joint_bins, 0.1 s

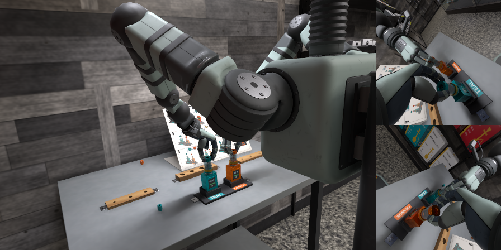R joints 132 15 21 116 -12 -20 -87, 403 -49 140, 0 0 -100, -8 100 0, 21, tips 12 22 104, 20 55 105, 6 57 105, -9 36 47. L joints 132 22 24 120 -4 -13 -83, 403 64 141, 0 0 -100, -9 100 0, 20, tips 13 -22 104, 20 -53 105, 5 -56 105, -8 -35 48. Torso joints 806. Base. Camera -240 497 451, 85 -48 -24, -50 -86 -7

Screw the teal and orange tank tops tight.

132 128 130 143 136 162 159 20 128 128 128 128 128 128 128 128 128 128 128 128 123 118 127 112 122 97 103 18 128 128 128 128 128 128 128 128 128 128 128 128 128 128 128 128
